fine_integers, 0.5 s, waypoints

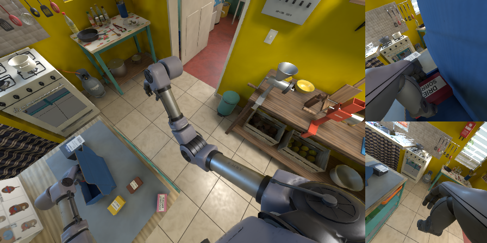R 645 -115 424, -6 13 -99, 94 33 -1, 36, tips 15 22 124, 23 72 125, 5 73 125, -13 73 122, -34 73 109. L 581 424 113, 3 -23 -97, -100 -8 -1, 53, tips 15 -10 124, 23 -78 125, 5 -77 125, -13 -76 121, -37 -88 109. Base. Camera 215 -33 913, 41 -24 -88, -51 -86 0
64470,-11501,42375,-17492,-24611,-1098,3584,1529,2168,12395,2277,7237,12508,500,7265,12506,-1306,7258,12181,-3357,7327,10914,58103,42374,11318,21914,-20186,2659,5305,1495,-970,12409,2334,-7833,12499,500,-7717,12508,-1333,-7552,12149,-3674,-8839,10929,0,0,0

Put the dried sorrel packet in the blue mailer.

64479,-11505,42383,-17493,-24612,-1099,3580,1475,2168,12382,2259,7243,12505,500,7314,12514,-1359,7342,12183,-3400,7334,10915,58072,42394,5357,21914,-20179,2656,3820,1528,-2219,12317,2239,-7197,12420,500,-7278,12417,-1348,-7323,12136,-3703,-8844,10929,7,-8,2
